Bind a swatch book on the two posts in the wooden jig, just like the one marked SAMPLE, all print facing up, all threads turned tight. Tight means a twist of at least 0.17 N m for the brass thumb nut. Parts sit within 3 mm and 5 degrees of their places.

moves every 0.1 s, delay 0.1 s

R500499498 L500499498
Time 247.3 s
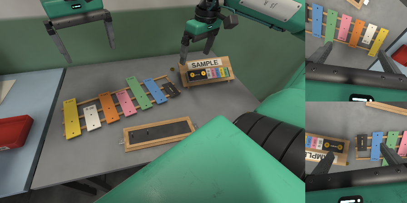C550 R541567361500600501418501443110e627537336 L462549335500600499418499443110e397507270

B495502500
B483506500
B468511500
L501496493 B458515500
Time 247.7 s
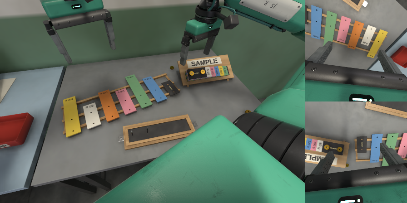C550 R542567360501600500418501443110e628537334 L462549334500600498418499443110e397507267

B455516500
R499499499 B460514500
B471510500
B487505500
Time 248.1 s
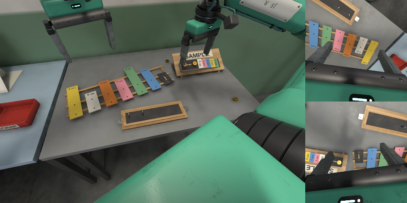C550 R541566362500600501418501443110e627537338 L462548336500600500418500443110e396507272

hold
hold
hold
hold
